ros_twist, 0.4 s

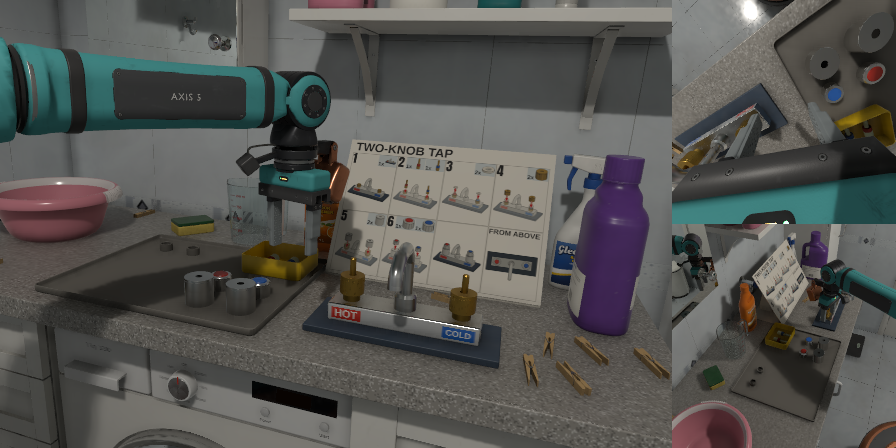R 636 -247 132, 0 0 -100, 22 97 0, 65. Camera -70 -622 381, 89 38 -26, 40 -91 4

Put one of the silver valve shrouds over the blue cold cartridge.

twist: {linear: {x: -0.042, y: 0.145, z: -0.104}, angular: {x: 0.01, y: 0.00, z: 0.56}}
gripper: {position: 0.065}
